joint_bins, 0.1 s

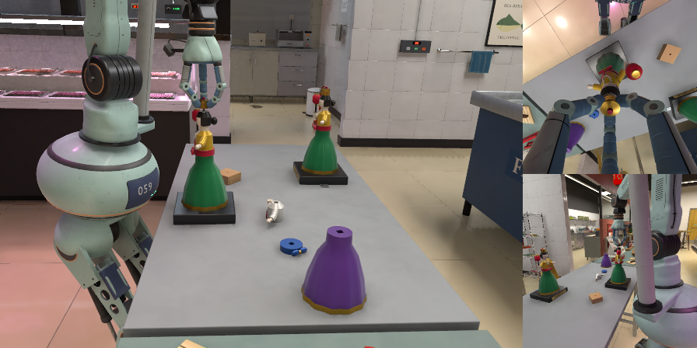R joints 13 -14 128 2 57 -73, 282 -64 286, 2 0 -100, 52 85 1, 18, tips 0 -17 146, 15 9 146, -14 8 146. Torso joints 268. Base. Camera 774 -981 476, -33 88 -33, 93 36 3

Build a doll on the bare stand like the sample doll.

128 128 128 128 128 128 5 128 128 128 128 128 128 128 128 128 128 128 128 128
